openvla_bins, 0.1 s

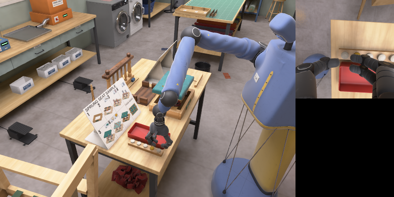R 67 279 1427, 2 81 59, -90 -24 36, 26, tips 0 -25 159, 15 23 160, -15 24 160. Base. Camera 1992, 0 -81 -58

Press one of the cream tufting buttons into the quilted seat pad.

128 128 128 128 128 128 44 128 128 128 128 128 128 128 128 128 128 128 128
